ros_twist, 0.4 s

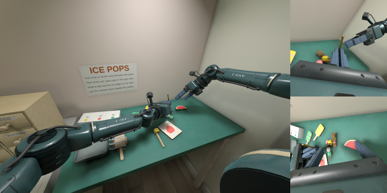R 513 -445 105, 40 42 -81, 26 -90 -34, 99. L 501 -342 101, 46 -88 -11, -82 -47 33, 4. Base. Camera 114 -35 400, 81 -33 -48, -38 -92 0

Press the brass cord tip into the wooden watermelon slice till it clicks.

right_twist: {linear: {x: 0.002, y: -0.023, z: -0.053}, angular: {x: -0.33, y: 0.49, z: -0.40}}
right_gripper: {position: 0.099}
left_twist: {linear: {x: 0.000, y: 0.000, z: 0.000}, angular: {x: 0.00, y: 0.00, z: 0.00}}
left_gripper: {position: 0.000}
cmd_vel: {linear: {x: 0.000, y: 0.000}, angular: {z: 0.000}}
